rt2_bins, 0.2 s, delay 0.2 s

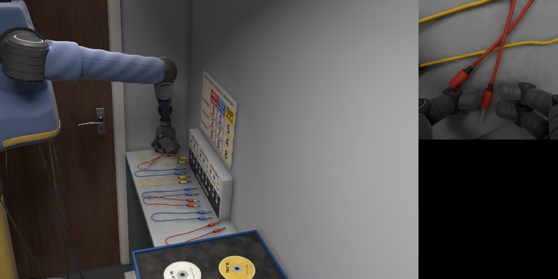R 772 241 2, 5 4 -100, -69 72 -1, 18, tips 0 -21 158, 15 20 159, -15 20 160. Base. Camera -64 -1661 1144, 45 77 -45, 88 -48 6

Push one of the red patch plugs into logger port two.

0 128 128 130 128 128 128 242 128 130 128 128 127 128 128 126 128 128 128 128
